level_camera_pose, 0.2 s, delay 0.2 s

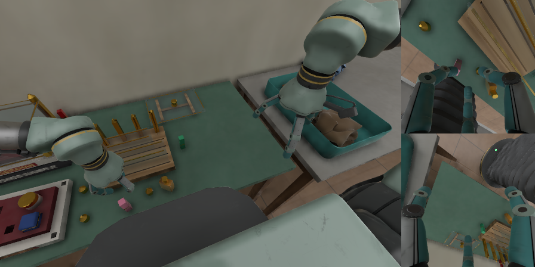R 224 360 301, 0 100 0, -94 0 -34, 142, tips 0 -82 147, 71 41 147, -71 41 147. L -246 510 204, 0 100 0, -11 0 99, 44, tips 0 30 147, 26 -15 147, -26 -15 146. Base. Camera 634, 0 79 62, 100 0 0
R556590325500600500406500466142t500500500i500500500m500500500 L439627301500600500489500599044t500500500i500500500m500500500 B500500500

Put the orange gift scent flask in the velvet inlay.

L467628309501600500550500587044
